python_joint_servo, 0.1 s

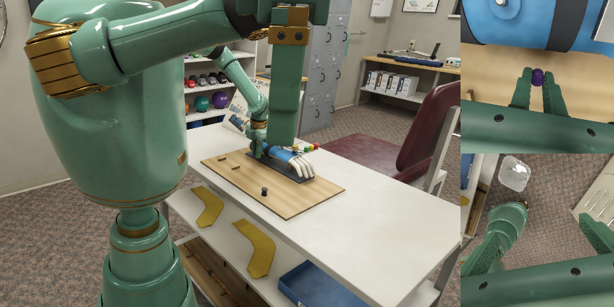R joints 109 -15 68 91 9 153 34, 396 -436 535, 0 0 -100, 0 -100 0, 110. L joints 51 80 -92 100 86 -58 87, 304 470 62, 0 1 -100, 68 -73 0, 16. Torso joints 442. Base. Camera 397 -725 620, -15 89 -42, 98 18 3
right.servo_j([1.896, -0.270, 1.193, 1.589, 0.159, 2.666, 0.589])
right.gripper.move(0.110)
left.servo_j([0.890, 1.388, -1.605, 1.752, 1.502, -1.009, 1.511])
left.gripper.move(0.016)
torso.move(0.442)
base.move(0.000, 0.000, 0.000)

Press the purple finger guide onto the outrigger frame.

left.servo_j([0.967, 1.338, -1.557, 1.765, 1.575, -1.168, 1.565])
left.gripper.move(0.008)
